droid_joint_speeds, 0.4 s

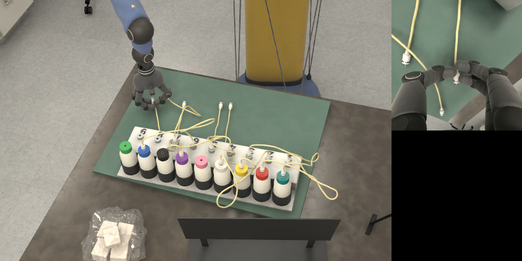R joints 105 54 -126 98 -65 5 -155, 753 -467 34, 1 0 -100, 29 -96 0, 0, tips 0 -12 159, 15 6 161, -15 15 160. Torso joints 786. Base. Camera 2120 -38 1548, -63 -13 -77, -10 99 -8

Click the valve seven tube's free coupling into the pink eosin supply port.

[-0.04, -0.01, 0.00, -0.02, 0.03, -0.01, -0.02, 0.92, 0.000, -0.047, 0.014, 0.000, 0.055, 0.012, 0.000, 0.034, 0.009, 0.000, 0.000, 0.000, -0.002]
